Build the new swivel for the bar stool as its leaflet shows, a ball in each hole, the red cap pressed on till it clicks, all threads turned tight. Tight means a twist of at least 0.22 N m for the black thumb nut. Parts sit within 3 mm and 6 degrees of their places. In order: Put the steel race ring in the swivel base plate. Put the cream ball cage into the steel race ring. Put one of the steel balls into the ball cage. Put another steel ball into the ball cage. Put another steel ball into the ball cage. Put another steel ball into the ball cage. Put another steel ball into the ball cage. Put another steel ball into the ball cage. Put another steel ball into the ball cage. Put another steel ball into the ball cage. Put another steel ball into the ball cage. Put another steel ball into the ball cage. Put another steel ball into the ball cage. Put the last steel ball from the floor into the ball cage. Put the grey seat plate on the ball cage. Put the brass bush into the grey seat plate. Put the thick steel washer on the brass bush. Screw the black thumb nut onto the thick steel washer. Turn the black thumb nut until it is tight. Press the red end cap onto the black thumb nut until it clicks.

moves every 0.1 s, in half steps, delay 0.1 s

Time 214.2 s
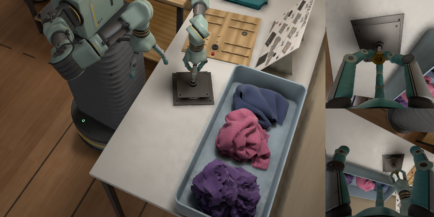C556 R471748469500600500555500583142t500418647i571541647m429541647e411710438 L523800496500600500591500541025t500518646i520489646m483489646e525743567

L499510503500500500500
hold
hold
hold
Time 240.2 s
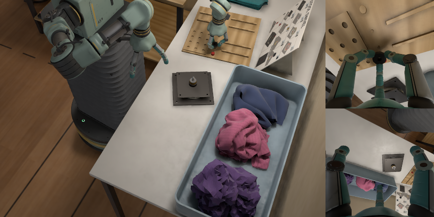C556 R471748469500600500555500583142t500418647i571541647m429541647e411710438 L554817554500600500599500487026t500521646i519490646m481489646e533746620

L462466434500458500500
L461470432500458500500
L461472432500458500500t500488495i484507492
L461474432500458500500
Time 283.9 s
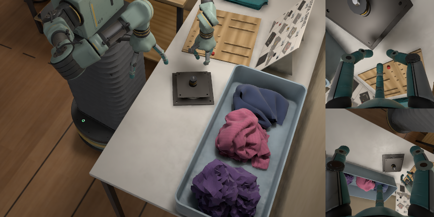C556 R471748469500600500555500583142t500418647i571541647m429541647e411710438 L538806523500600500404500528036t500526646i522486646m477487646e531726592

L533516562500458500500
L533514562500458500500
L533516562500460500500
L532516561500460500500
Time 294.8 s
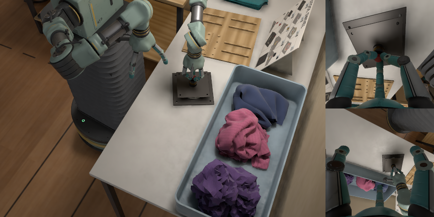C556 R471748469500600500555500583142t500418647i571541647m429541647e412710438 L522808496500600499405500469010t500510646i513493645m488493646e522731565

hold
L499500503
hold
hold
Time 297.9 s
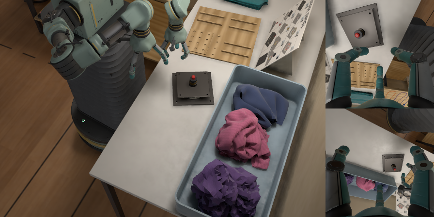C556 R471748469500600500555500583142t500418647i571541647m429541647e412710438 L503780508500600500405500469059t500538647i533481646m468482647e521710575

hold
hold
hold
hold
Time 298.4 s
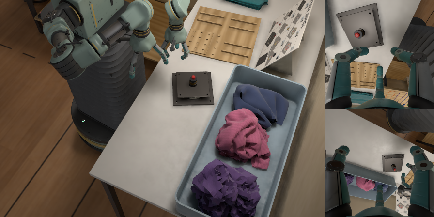C556 R471748469500600500555500583142t500418647i571541647m429541647e412710438 L503780508500600500405500469059t500538647i533481646m468482647e521710575

done
